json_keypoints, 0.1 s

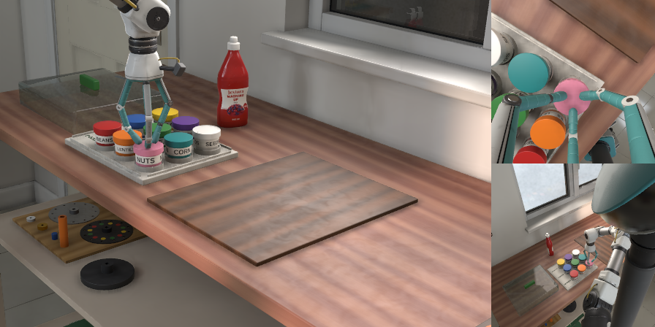R 68 -760 1009, 1 -1 -100, -74 67 -2, 24, tips 0 -18 199, 16 10 198, -16 9 198. Base. Camera -1517 -1104 1603, 93 7 -37, 9 -100 2
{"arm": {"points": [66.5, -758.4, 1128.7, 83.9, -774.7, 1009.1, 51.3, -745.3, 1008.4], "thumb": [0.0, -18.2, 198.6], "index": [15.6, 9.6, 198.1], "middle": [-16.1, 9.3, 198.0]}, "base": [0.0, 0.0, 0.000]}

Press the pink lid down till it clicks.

{"arm": {"points": [67.9, -761.3, 1136.3, 75.5, -768.1, 1016.3, 60.6, -754.8, 1016.3], "thumb": [0.0, -2.2, 193.6], "index": [-4.4, -2.4, 191.0], "middle": [3.9, -2.7, 191.0]}, "base": [0.0, -0.4, 0.000]}
